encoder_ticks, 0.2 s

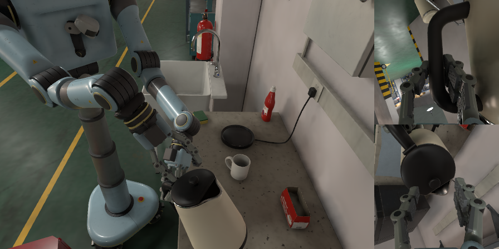R joints 59 -10 55 9 -82 26, 741 -73 471, 50 31 -81, 18 88 45, 57. L joints 48 -15 32 42 -51 -103, 683 -83 294, 40 -72 -57, 89 16 43, 20. Torso joints 747. Camera 1010 -324 894, -56 54 -63, 69 72 0
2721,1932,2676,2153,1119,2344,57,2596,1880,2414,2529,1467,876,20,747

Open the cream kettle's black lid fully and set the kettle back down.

2726,1935,2663,2163,1122,2339,57,2571,1877,2460,2516,1472,862,0,747
